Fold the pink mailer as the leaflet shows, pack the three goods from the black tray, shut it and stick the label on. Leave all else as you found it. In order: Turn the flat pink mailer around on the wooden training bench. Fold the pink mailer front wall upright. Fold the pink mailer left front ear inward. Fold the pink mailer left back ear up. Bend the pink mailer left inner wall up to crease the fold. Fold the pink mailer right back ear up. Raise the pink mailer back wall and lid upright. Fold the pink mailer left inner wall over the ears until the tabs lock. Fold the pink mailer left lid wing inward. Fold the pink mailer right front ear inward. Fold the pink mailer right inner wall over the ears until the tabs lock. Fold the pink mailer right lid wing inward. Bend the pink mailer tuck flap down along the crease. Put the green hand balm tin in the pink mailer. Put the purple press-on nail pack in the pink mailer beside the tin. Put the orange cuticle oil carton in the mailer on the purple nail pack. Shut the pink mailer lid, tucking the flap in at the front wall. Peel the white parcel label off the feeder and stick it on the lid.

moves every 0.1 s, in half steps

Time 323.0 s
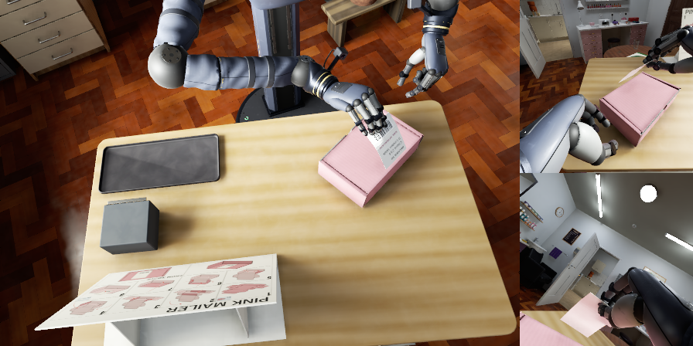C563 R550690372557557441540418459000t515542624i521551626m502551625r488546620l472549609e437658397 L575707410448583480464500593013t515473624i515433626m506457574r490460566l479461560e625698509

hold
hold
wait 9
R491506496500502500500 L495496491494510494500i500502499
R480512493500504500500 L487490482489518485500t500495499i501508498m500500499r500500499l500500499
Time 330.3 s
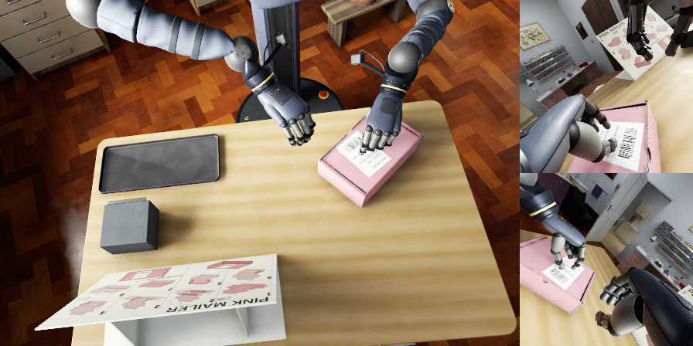C563 R506693373518597482568474431018t515530624i521563625m504563625r488564621l473566609e406626412 L544713371474593472526534590007t515469624i515437625m506457574r490460566l478461559e604705469

L498472501
L485472514
L474494527
L479522524
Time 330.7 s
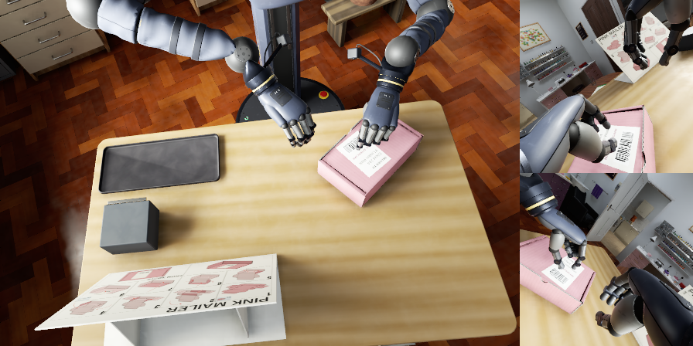C563 R506693373518597482568474431018t515530624i521563625m504563625r488564621l473566609e406626412 L541709374474593473526534590007t515469624i515437625m506457574r490460566l478461559e603705469

L491532512t500505500i500495500
L501494506t500506500i500494500
L510448510502498499500
L528442532508496498500
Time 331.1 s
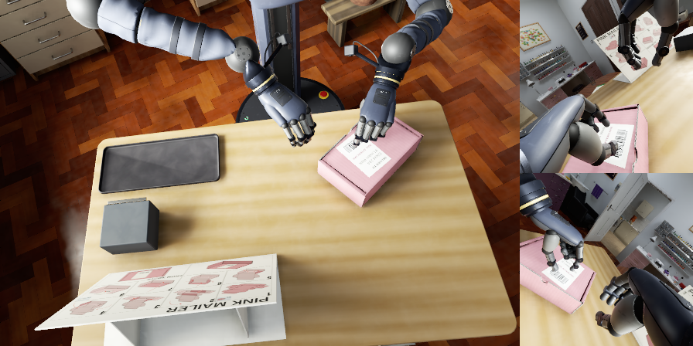C563 R506693373518597482568474431018t515530624i521563625m504563625r488564621l473566609e406626412 L541708376474593473525534591015t515474624i516432625m506457574r490460566l478461559e604705470

L547458556512492497500
L555468567512492497500t500501500
L556472569512492497500
L557472566515492498500
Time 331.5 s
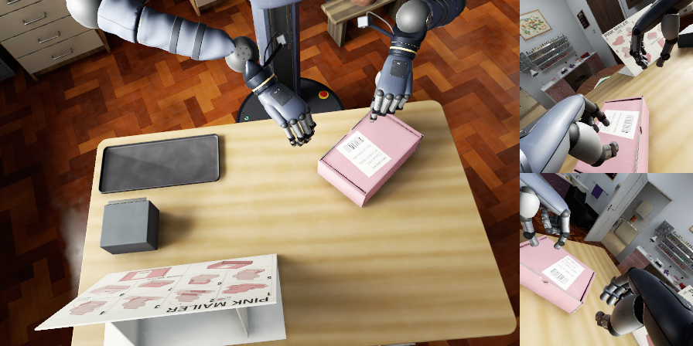C563 R506693373518597482568474431018t515530624i521563625m504563625r488564621l473566609e406626412 L552700390477595479520525595016t515475624i516431625m506457574r490460566l478461559e613700476

L556472565515492498500
L554470566514492496500
L555470567514492496500
L556470569515492498500
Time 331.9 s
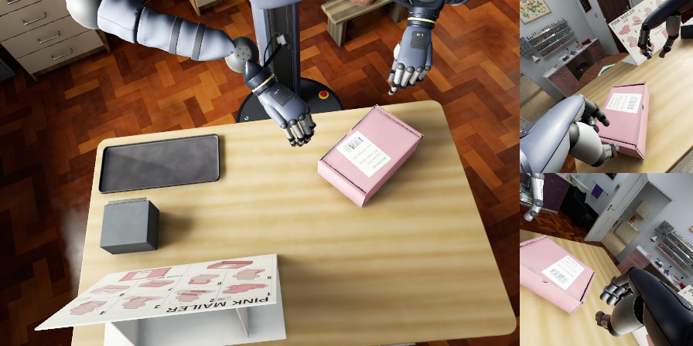C563 R506693373518597482568474431018t515530624i521563625m504563625r488564621l473566609e406626412 L564693405480597488514515598017t515476624i516431625m506457574r490460566l478461559e623694485

L552474562515492498500
L532484539
L510494513503498498500
L500500500
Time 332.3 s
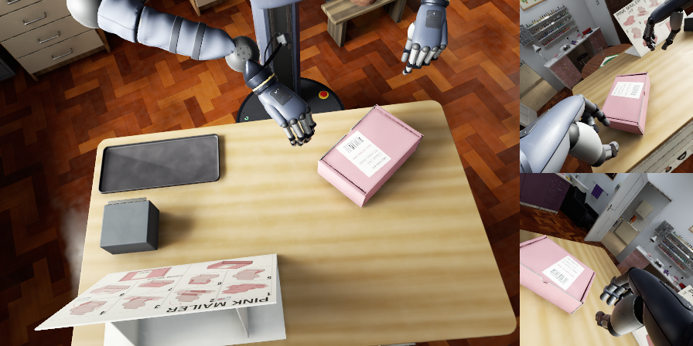C563 R506693373518597482568474431018t515530624i521563625m504563625r488564621l473566609e406626412 L572689414482598493510509599017t515476624i516431625m506457574r490460566l478461559e629688491

hold
hold
hold
hold
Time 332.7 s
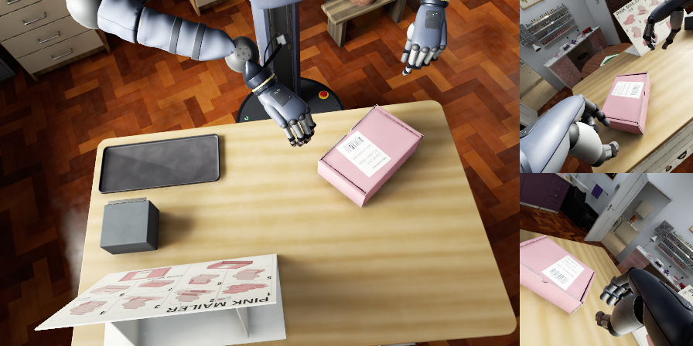C563 R506693373518597482568474431018t515530624i521563625m504563625r488564621l473566609e406626412 L571690414482598493510509599017t515476624i516431625m506457574r490460566l478461559e628688491

R499500503
hold
hold
hold
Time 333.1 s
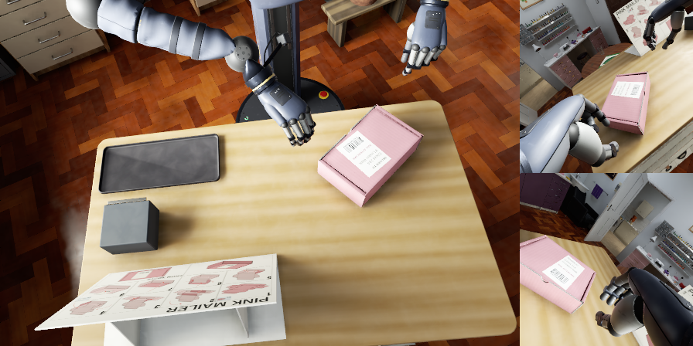C563 R506693373518597482568474431018t515530624i521563625m504563625r488564621l473566609e406626412 L571690414482598493510509599017t515476624i516431625m506457574r490460566l478461559e628688491

R487490482500504500500t500491500i500509500m500509500r500509500l500509500e490504506 L511494503t500509500i499490500
R474482464500506500500t500483500i500517500m500517500r500514500l500515500e479508512 L522488506501502502500t500515500i499484500
R469478458500506500500t500480500i500520500r500514501l499517500e480502514 L526486508
R467478459500506500500t500486500m500514500r500513500l500511500e480504514 L526484508500502500500
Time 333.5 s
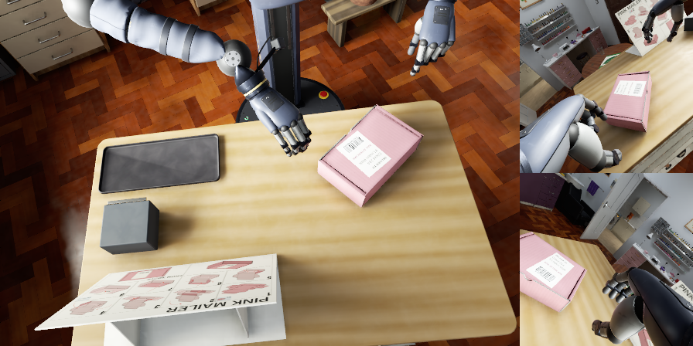C563 R501690366517597481565474429051t515513624i521581625m504579626r488578622l472582610e403627414 L576687415481598494511508599037t515489624i515417625m506457574r490460566l478461559e630686494

R469478458500508500500i500506500r500509500e481510511 L525484507500504500500
R469480458500508500500l500504500e487502510 L525486507
R469480458498506501500r500502500 L525486507500502500500
R471480462498506501500 L523486508
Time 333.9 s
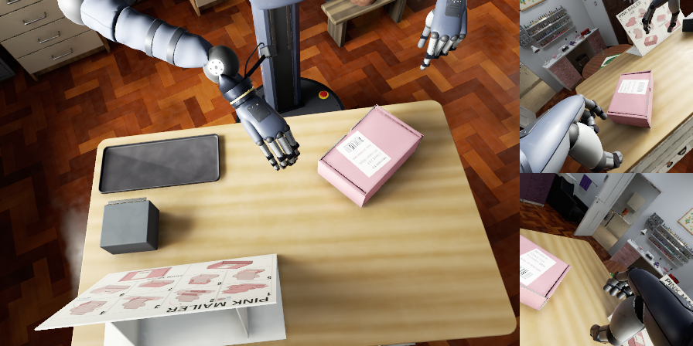C563 R494685357516597480561474425060t515509624i521584625m504585625r487585622l472587609e400627417 L581684416481598494514509599039t515491624i515416625m506457574r490460566l478461559e632684497

R482488478 L514492504
hold
R499500498 L500500500
hold
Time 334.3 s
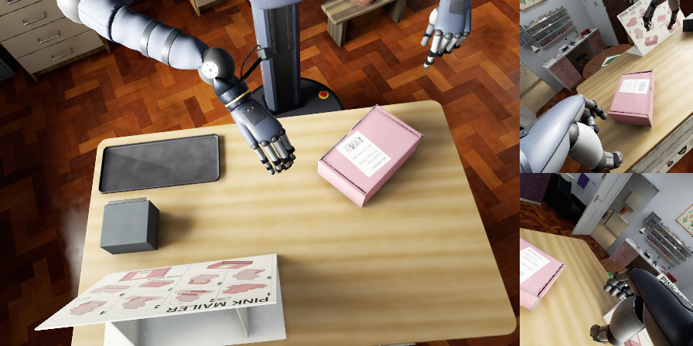C563 R492684355516597480560474425060t515509624i521584625m504585625r487585622l472587609e399627417 L582683417481598494514508599040t515491624i515416625m506457574r490460566l478461559e633683499

hold
hold
hold
hold
